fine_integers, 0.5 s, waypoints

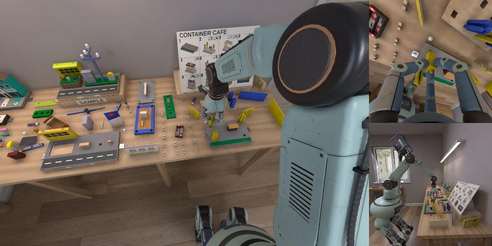R 457 104 856, -1 -5 -100, 17 -98 5, 15, tips 0 -13 145, 14 7 146, -15 8 146. Base. Camera 45 213 1448, 54 2 -84, 4 -100 0
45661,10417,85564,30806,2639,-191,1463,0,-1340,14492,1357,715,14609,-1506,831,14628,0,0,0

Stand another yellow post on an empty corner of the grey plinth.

45651,10484,84666,30780,2601,-242,11,0,-1040,14392,-132,396,13907,-6,531,13928,2,2,0
